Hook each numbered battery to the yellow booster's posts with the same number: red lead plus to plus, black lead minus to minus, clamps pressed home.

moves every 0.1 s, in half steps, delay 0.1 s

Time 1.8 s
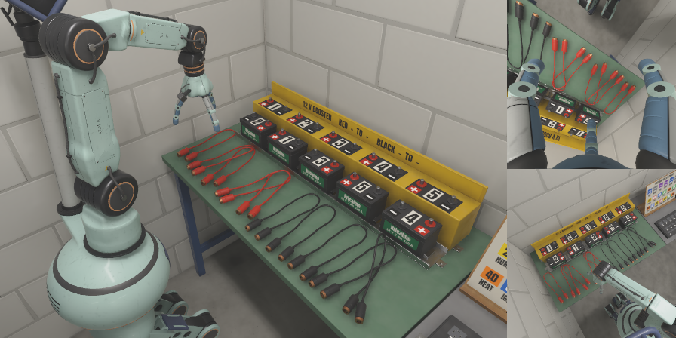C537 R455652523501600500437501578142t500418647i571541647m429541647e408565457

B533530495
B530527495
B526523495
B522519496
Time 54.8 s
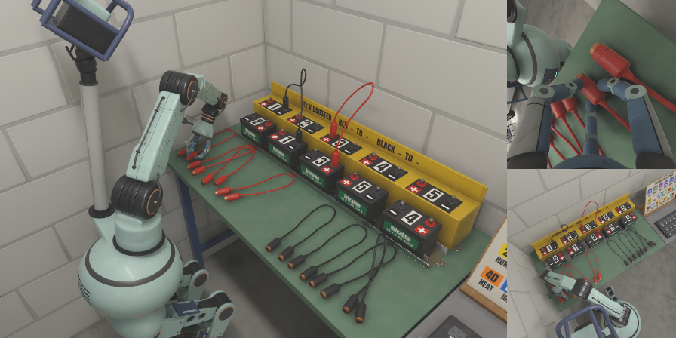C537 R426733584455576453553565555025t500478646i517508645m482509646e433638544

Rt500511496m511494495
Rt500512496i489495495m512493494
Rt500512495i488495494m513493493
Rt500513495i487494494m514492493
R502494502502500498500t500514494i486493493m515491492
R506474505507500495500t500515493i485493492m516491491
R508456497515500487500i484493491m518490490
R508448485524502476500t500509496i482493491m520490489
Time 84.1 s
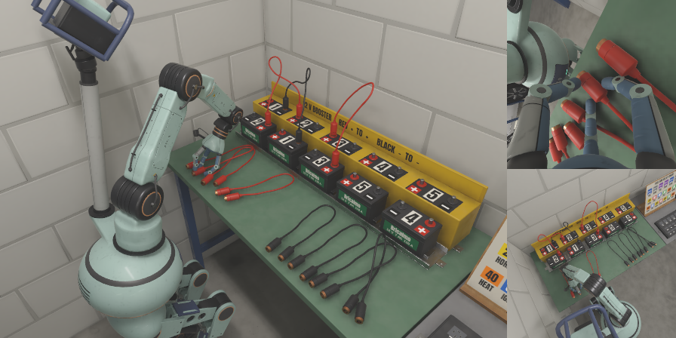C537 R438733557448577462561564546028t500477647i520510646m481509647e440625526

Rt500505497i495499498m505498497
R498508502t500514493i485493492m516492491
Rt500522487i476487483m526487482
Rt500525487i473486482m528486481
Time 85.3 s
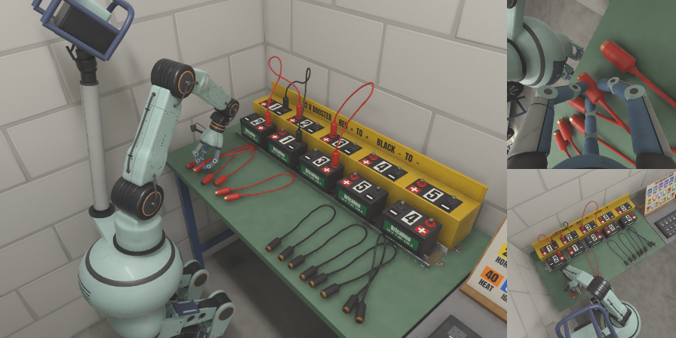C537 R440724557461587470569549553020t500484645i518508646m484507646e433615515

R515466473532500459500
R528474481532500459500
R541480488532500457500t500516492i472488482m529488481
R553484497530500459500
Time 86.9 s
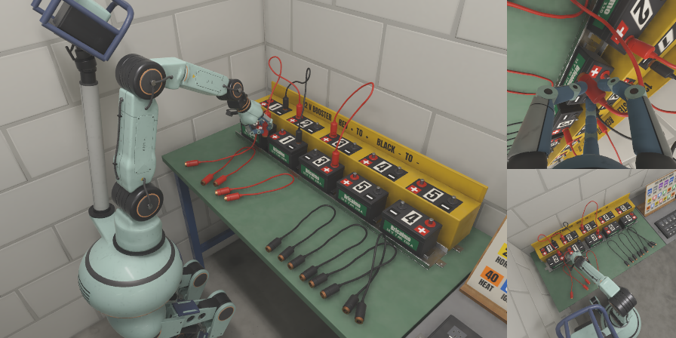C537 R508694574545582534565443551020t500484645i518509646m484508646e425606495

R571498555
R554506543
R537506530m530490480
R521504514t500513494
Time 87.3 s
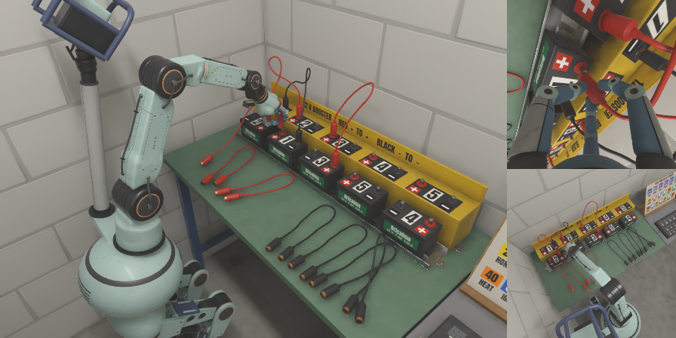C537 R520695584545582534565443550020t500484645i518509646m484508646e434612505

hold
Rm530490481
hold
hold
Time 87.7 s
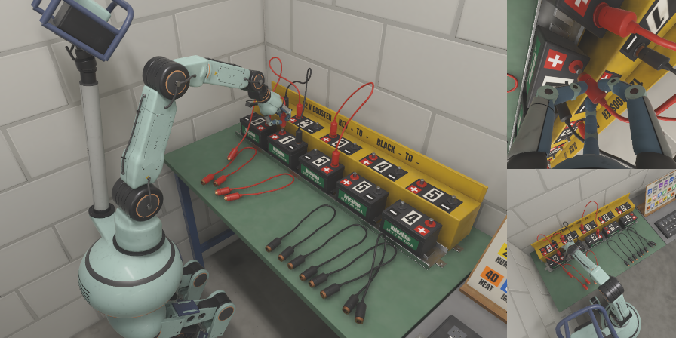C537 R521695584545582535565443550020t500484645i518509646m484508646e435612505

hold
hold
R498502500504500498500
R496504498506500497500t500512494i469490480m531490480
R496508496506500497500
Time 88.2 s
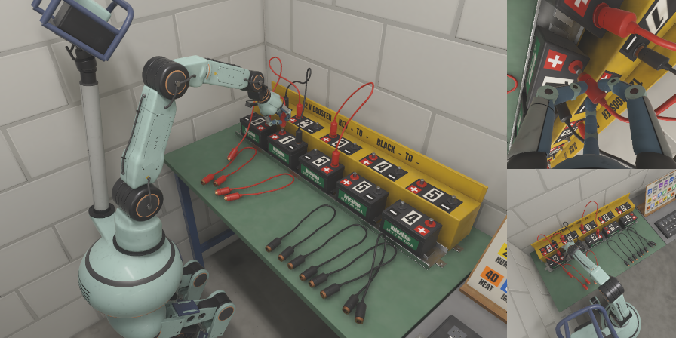C537 R521695584546581536564441549020t500484645i518509646m484508646e434611504

R496512498506500497500
R498514500504500496500t500511495i469491480m531491480
R500514500
R500514500
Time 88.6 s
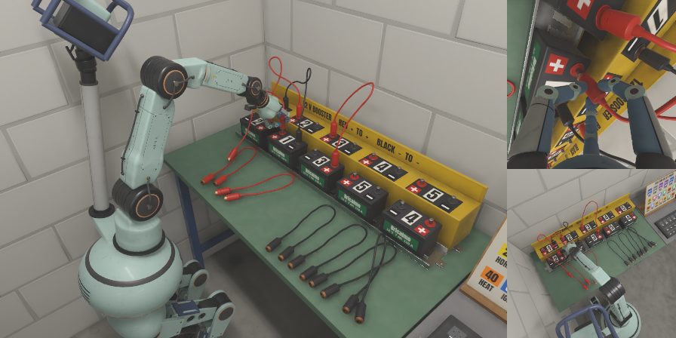C537 R520698584548578539563438547020t500484645i518509646m484508646e434611504

R500512500
R500508500
Rt500510496
hold
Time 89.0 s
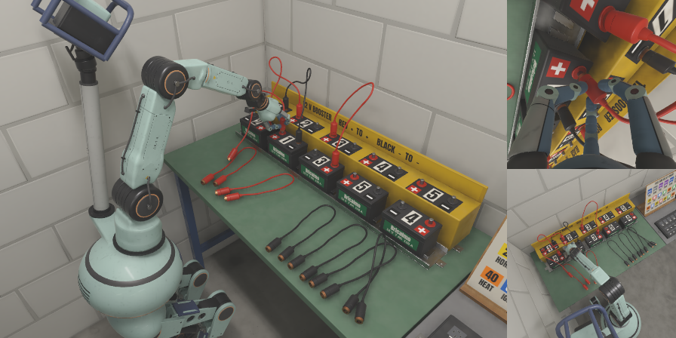C537 R520699584548578539563438547020t500485645i518510646m484509646e434611504

Rt500509496
hold
R500510500i468490479m531491480
R500518500
R500524500t500508496
R502528500t500507497
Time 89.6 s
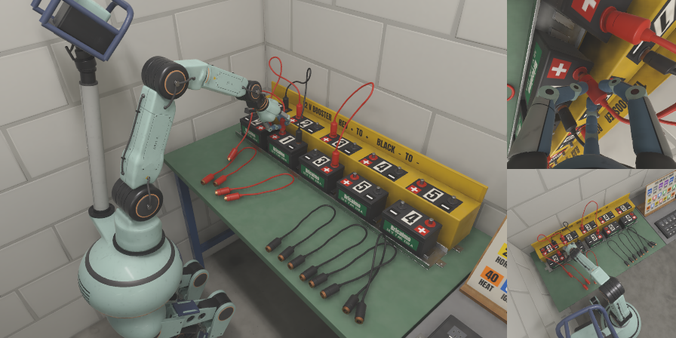C537 R520701584548578540562438547020t500486644i517511646m484510646e435612505

R502528500
R502532500t500514491i474483483m527482481
R502532502m526481482
Rt500513492
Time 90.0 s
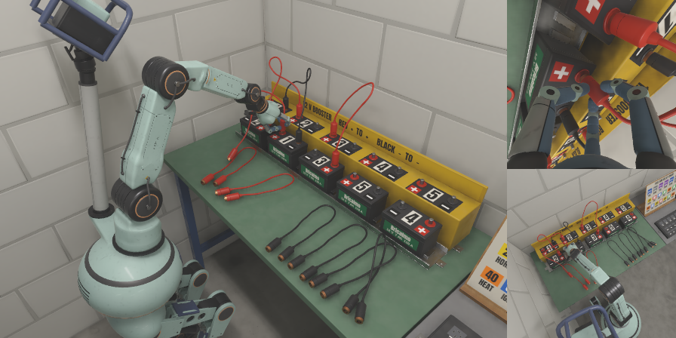C537 R520702583549577540562436546019t500489642i518513645m484512646e435612505

R504522502t500510495
hold
hold
R506524503
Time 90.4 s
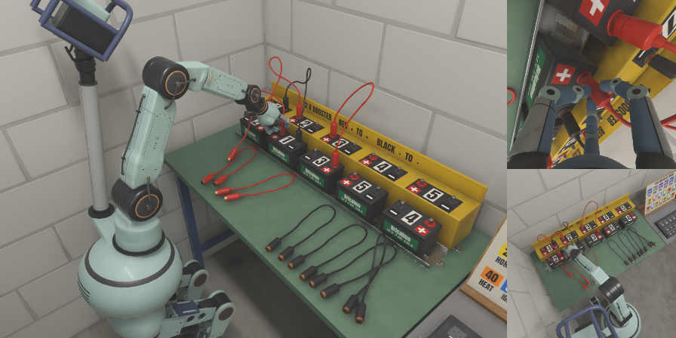C537 R519703583549578540562437547017t500491641i518512645m484510645e435612505

R506528503
R506528503
hold
hold
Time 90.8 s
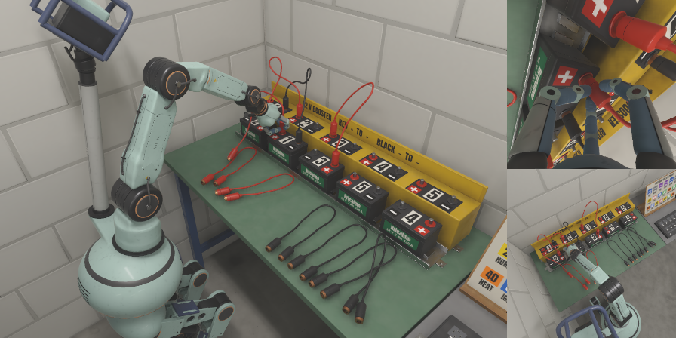C537 R519704583549578540562437547016t500491641i518511645m484508645e435612506

R504510502t500507496i479487489m520489488
R502500500500500502500t500502499i493495497m507496497
R500494500500500500500t500499500i501501500m499501500
R500490500t500498500i502502500m498502500
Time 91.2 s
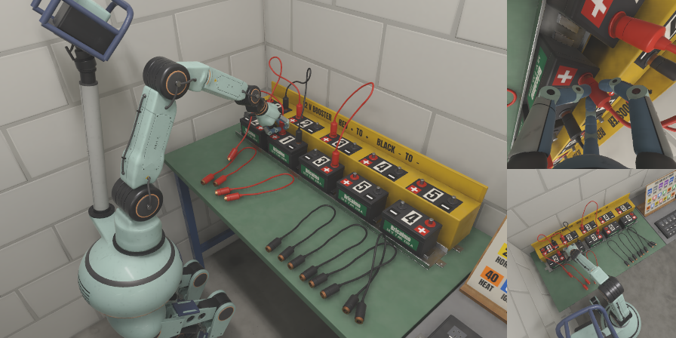C537 R519704583548578540562437547017t500490642i519511646m484508645e435612505

R500478500t500498500i502503500m498502500
R500462500m499502500
R492446495
R483432486498500502500i499500500
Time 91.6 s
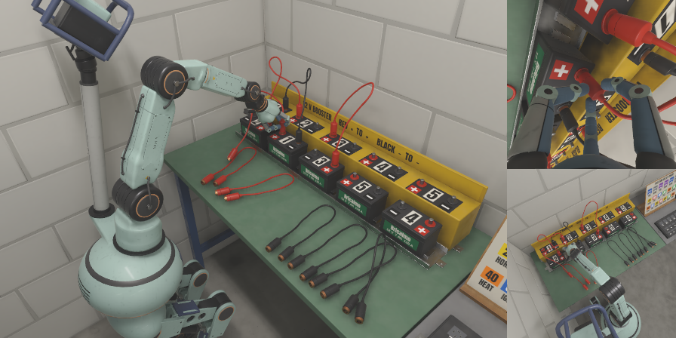C537 R519698583549578540562437547023t500487642i521513646m481510646e432610502

R461422470493502505500t500493502i499499500m498502500
R438424456489502509500t500491504i500499501
R416450450482500518500t500490504m497502501
R404480453475498530500t500489503i505502501m494503501
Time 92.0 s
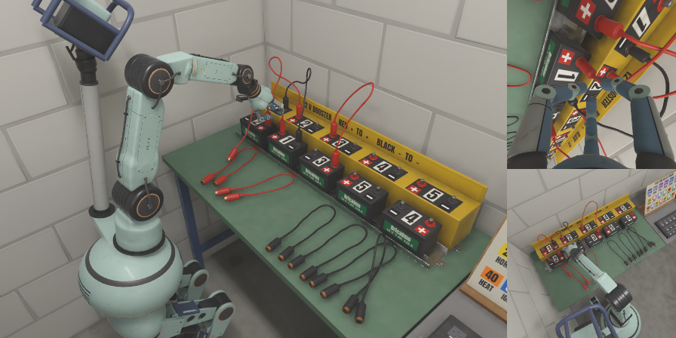C537 R508682575545582535566443550029t500480645i521513646m480512646e422605492

R405496467470496537500m495503501
R411500483468492539500
R424502501466492541500t500498500
R440506514466492541500t500499500
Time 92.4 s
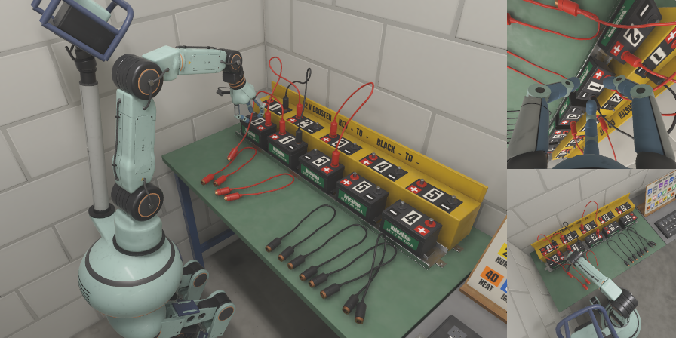C537 R488681569520596517574474561042t500471647i525515647m475514647e422605494

R455526530466490539500t500499500
R464550539468488537500
R470576543471488533500
R476594542471488527500
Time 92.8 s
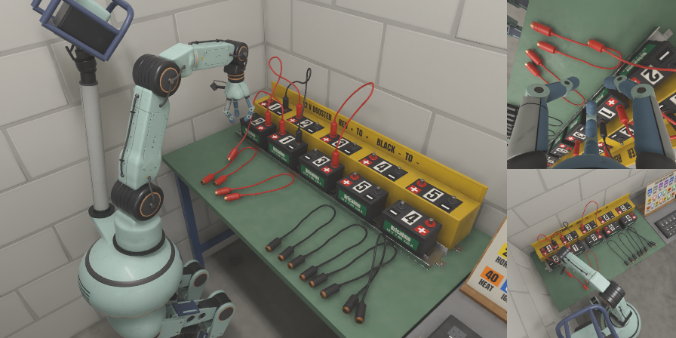C537 R477688575492599493572510569043t500470647i526515647m475515647e434614512

R478600538476488524500
R483596534480488518500
R487578527487492513500
R490556517491494509500
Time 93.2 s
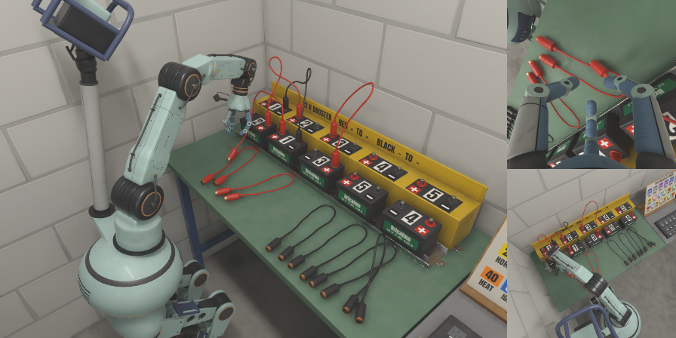C537 R473709582478594474562534571043t500470647i526515647m475515647e442629529

R495528508
hold
hold
hold
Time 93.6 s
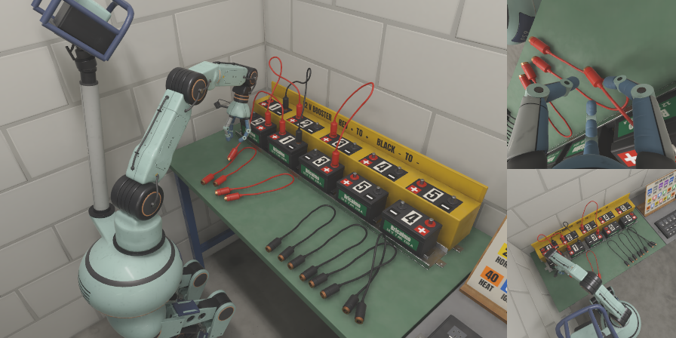C537 R471714584476593471560538571043t500470647i526515647m475515647e443631531

hold
R500512498
R501528494500500498500
R499542490502500498500
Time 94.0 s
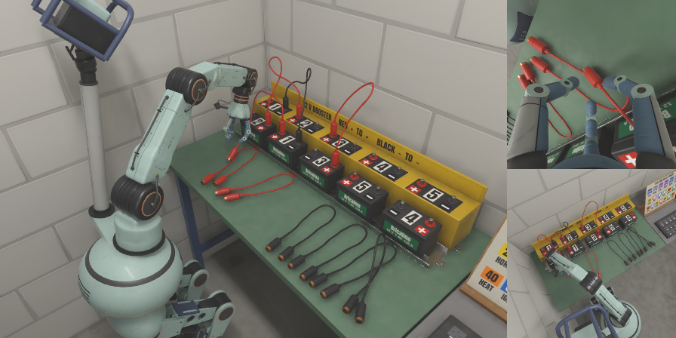C537 R472717583476593471560537571043t500470647i526515647m475515647e443631531

R497548488502500498500
R495544489
R495536493
R496528496
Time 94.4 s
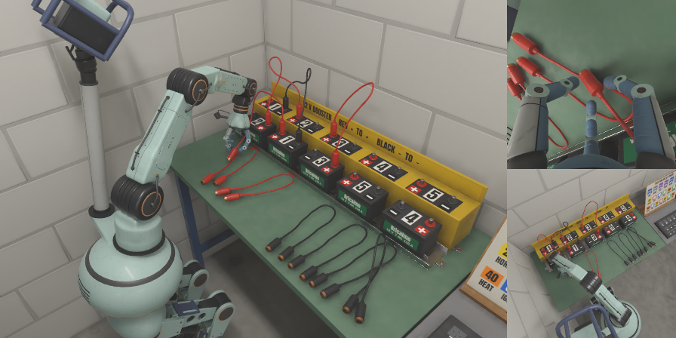C537 R471727581477593472560536571043t500470647i526515647m475515647e443632532

R498522496t500506500i494497500m506497500
R498514498t500512500i489494500m511494500
R498506500t500512500i489493500m511494500
R500502500t500510500i489494500m510494500
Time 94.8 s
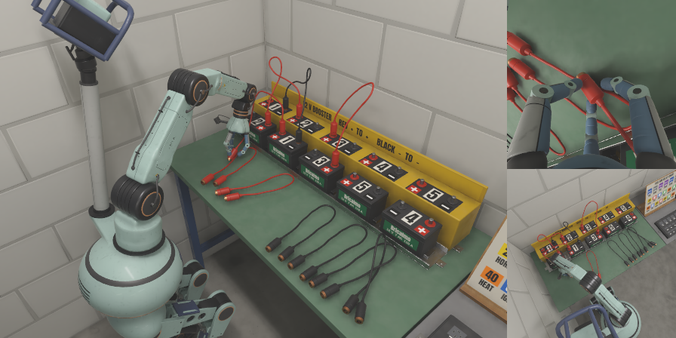C537 R470730581477593472560536571026t500479647i518511648m482511647e444632532

R500504500t500504497i493496496m506496496
Rt500504496i492495494m508495494
R500506500t500505496i492495493m509495493
Rt500507497i491496495
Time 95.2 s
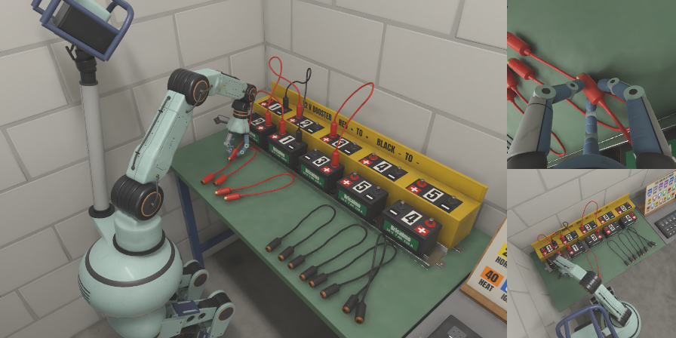C537 R470730581477593472560536571024t500479646i517509646m483509646e444633532

hold
Rt500509497i489495495m510495495
Rt500509496i488494494m511494494
Rt500510496i487493494m513494494
Rt500511495i486493493m514493493
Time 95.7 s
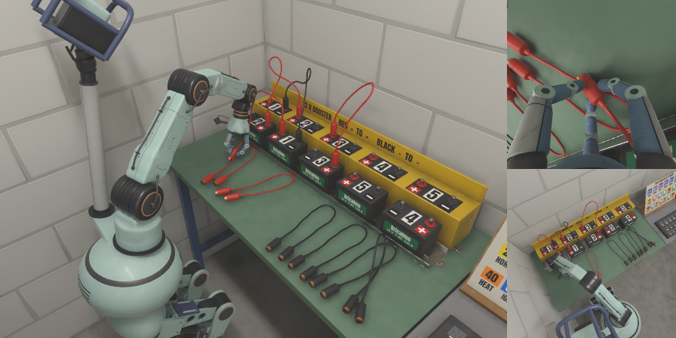C537 R470730581477593472560536571023t500480645i517509646m483509646e444633532

Rt500511495i485492492m514492492
Rt500512495m515492492
R502496502502500498500t500513494i484491491m516491491
R506478505504500496500i483490490m517491490
R504456502511500491500t500514494i482490490m518490490
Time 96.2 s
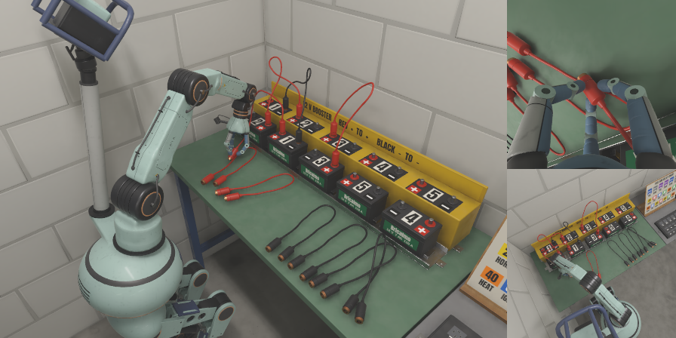C537 R471728581478594473560535572021t500482645i517509645m483508645e443632531

R497430490522500482500t500513494i480490489m519491489
R489414473533500473500i479489488m520490489
R484404462539502468500t500514493i478488487m521490488
R482400462539502466500t500515492i477488486m522489487
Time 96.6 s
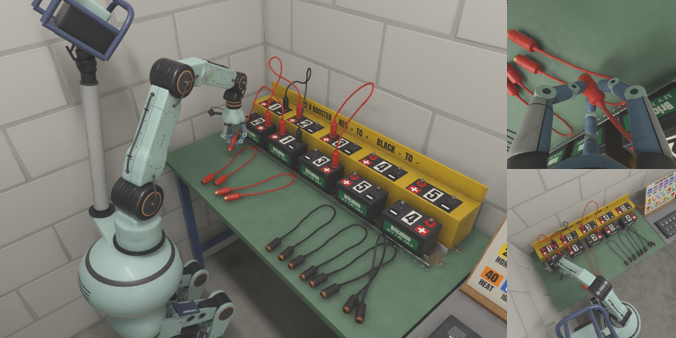C537 R470711577496600495565506576021t500482645i517509645m483508645e431613512

R483386470537500467500t500516492i477487485m523489486
R486376481535500471500i476487484m524489485
R491372489535500471500
R497378506533500473500
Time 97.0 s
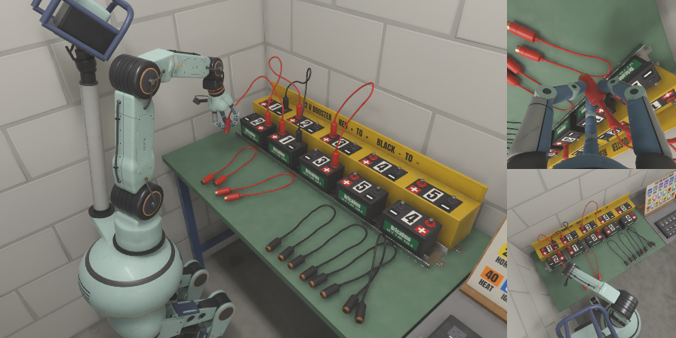C537 R467684573520595523562469572020t500483645i516509645m484508645e416602484

R512396543531502475500
R530424581526502476500
R548462605520500484500t500516491i475487484m525489485
R562492610513500489500
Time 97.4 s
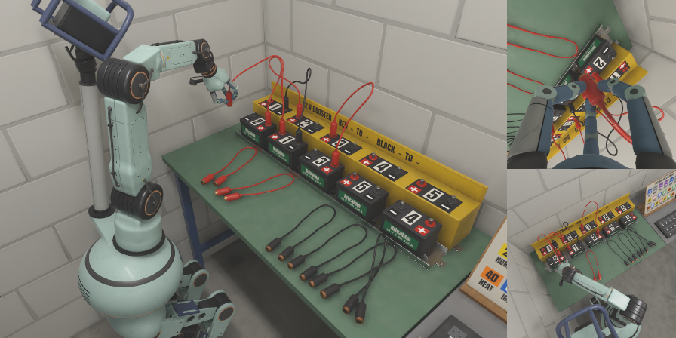C537 R473666589535584541555446564020t500483645i516509645m484508645e416602484

R572510611509500493500
R578516608
R584514607
R587514603502500498500
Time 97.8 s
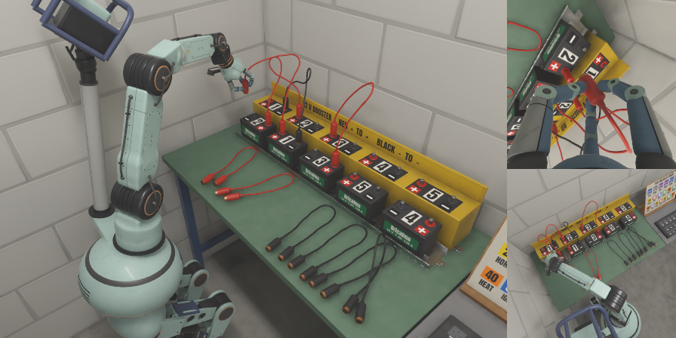C537 R490668612537582543554443562020t500483644i516509645m484508645e427610508

R587516601t500516492m526490485
R581528594
R567560577
R549580553
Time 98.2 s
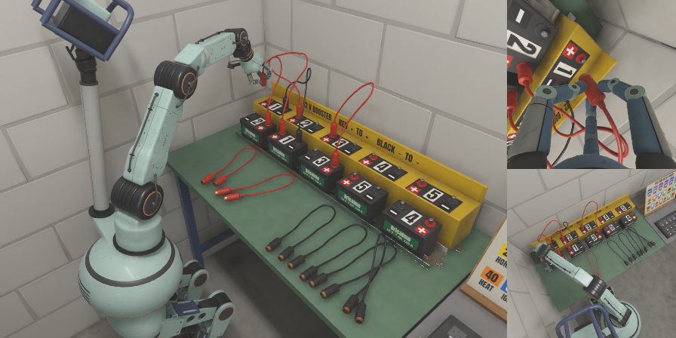C537 R507675632538582544553442562020t500483644i516509645m484509645e439627529

R527570529t500517491i475485484m525486484
R511548511
R502524502
hold
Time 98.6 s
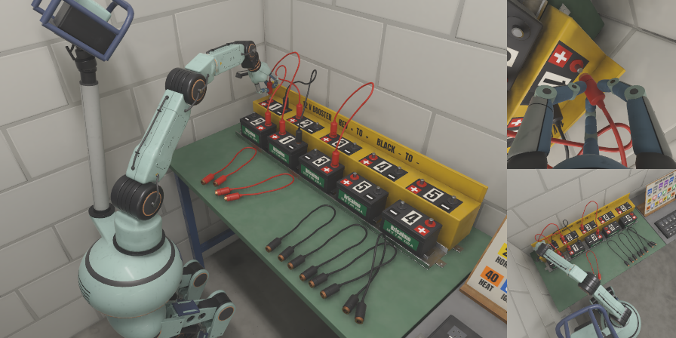C537 R510686636538581544553442561020t500483645i516509645m484508645e442632534

hold
hold
hold
hold
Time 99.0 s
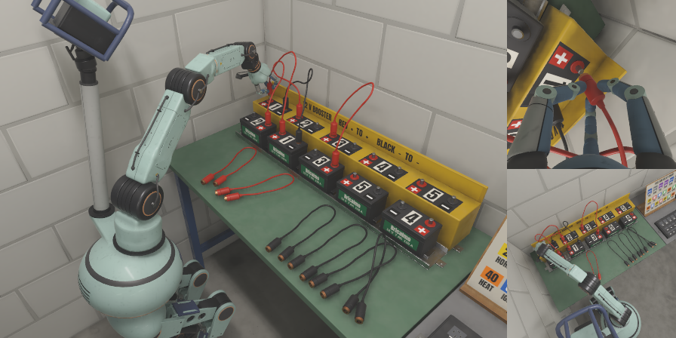C537 R510686636538581544553442561020t500483645i516509645m484508645e442632533

hold
R502502504496500502500
R503506506492500503500
R501512506492500503500
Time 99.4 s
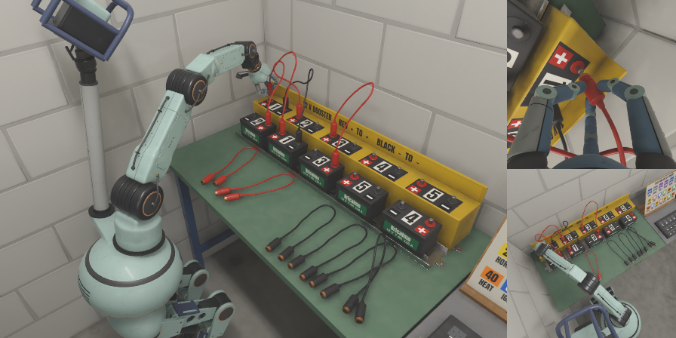C537 R511686636537583542554444563020t500483645i516509645m484508645e442635536

R499514506494500501500
R500512504
R500514500
R500514500
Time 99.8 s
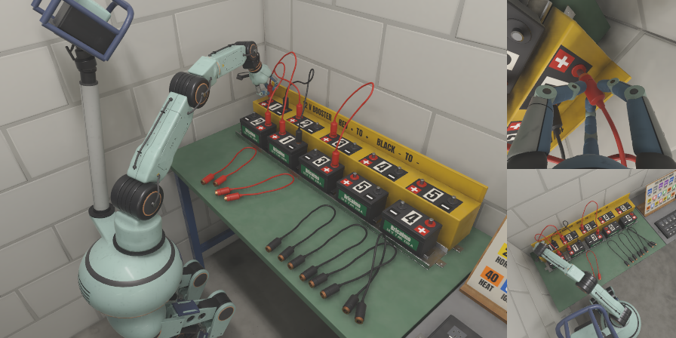C537 R511690637537584539554446565020t500483645i516509645m484508645e443637538

R500510500
R500506500
hold
hold
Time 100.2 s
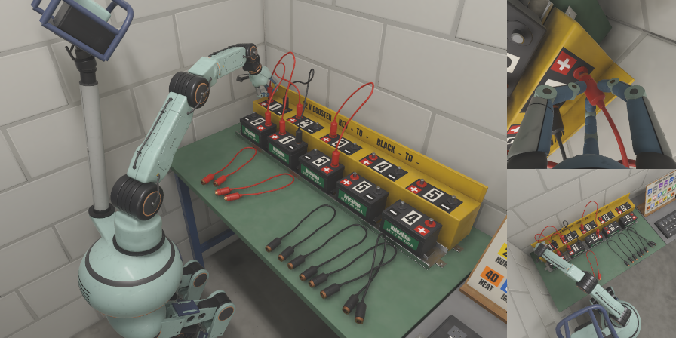C537 R511691637537584540554446565020t500483644i516509645m484508645e443637537

R502512500
R502520500
R500524502
R502528502
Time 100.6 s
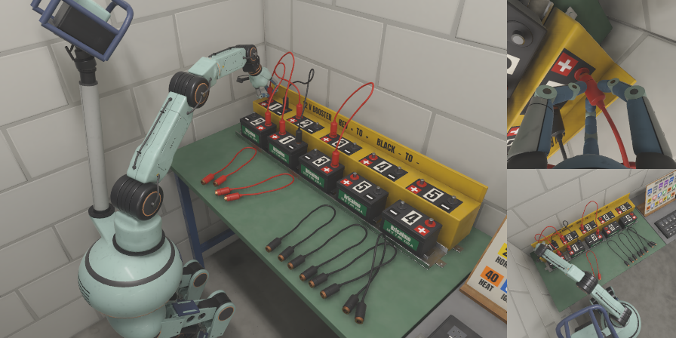C537 R511692637537584540554446564020t500483644i516510645m484508645e443637537

R502530500498500502500
R502534502
R502534502
hold
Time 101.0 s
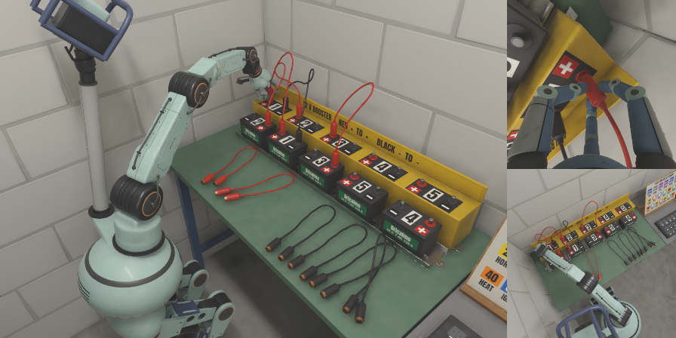C537 R510694637537584540554445564019t500485643i516511645m484509645e443637537

hold
hold
hold
hold
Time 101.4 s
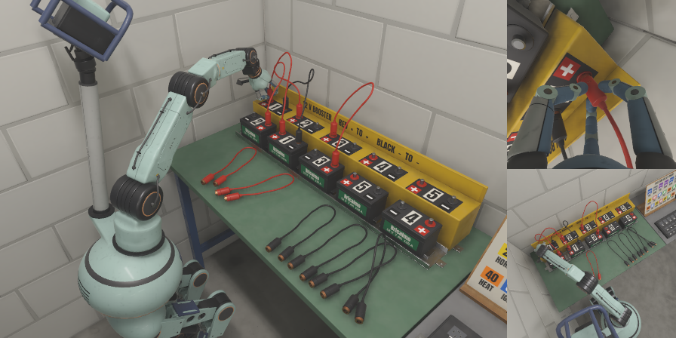C537 R510694637537584540554445564019t500485643i516511645m484509645e443637537

R502512502t500513493i477485485m523487486
R502502502498500500500t500506497i489493495m511494495
R502498500500500500500t500499500i500501500m500501500
R500492500t500498500i502502500m498502500
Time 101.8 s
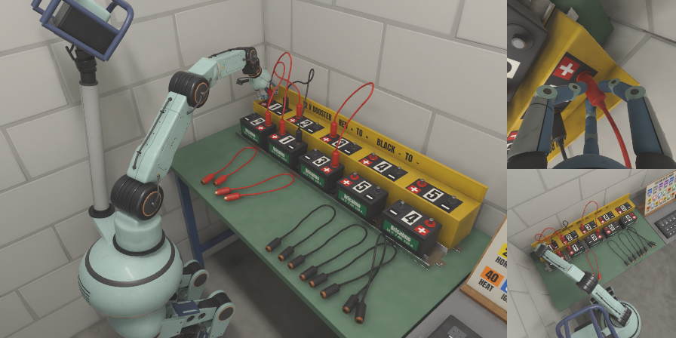C537 R510694637537584540554446564022t500483644i517511646m483509645e443637537

R500476500
R498458498
R487440487
R475430469502498500500t500499500i501500500m499501500
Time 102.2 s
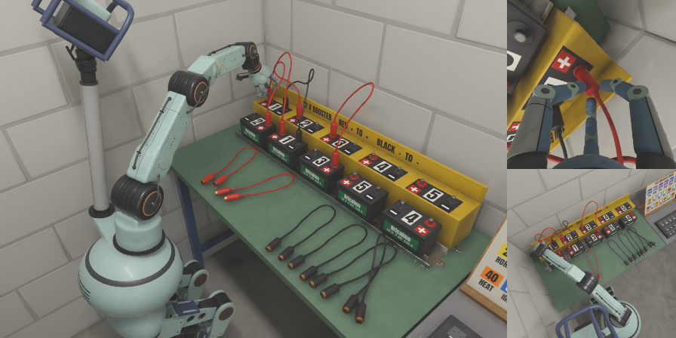C537 R509685636537584540554446564025t500482644i519512645m482510645e442634535

R453434441502498502500t500496502i502500501m498502501
R432444417500498504500t500495502i503500501m497502501
R419462404495500506500t500495502
R417482400491500507500m498501501
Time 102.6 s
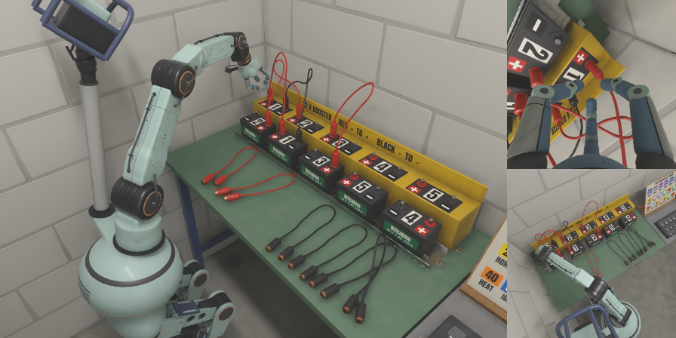C537 R496673619535584541554446565031t500477646i521512646m479512646e432616518

R426498394485500513500t500498501
R436508387478502518500t500494500i505503500m496503500
R455522383469502525500m496502500
R469532381465502531500t500496500
